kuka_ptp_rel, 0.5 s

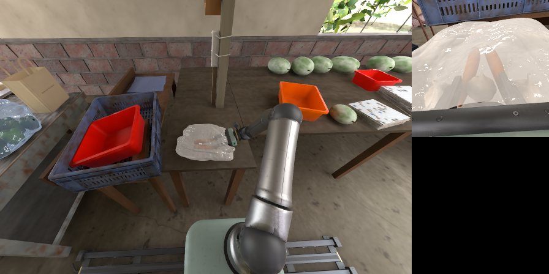R joints 24 59 12 91 57 77 33, 567 63 -2, -6 95 -31, 100 7 0, 57. Torso joints 529. Base. Camera 12 147 651, 67 -3 -74, -4 -100 0

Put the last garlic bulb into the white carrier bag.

PTP_REL {A1 2.66, A2 1.10, A3 -1.57, A4 -3.67, A5 -2.56, A6 4.14, A7 0.82}
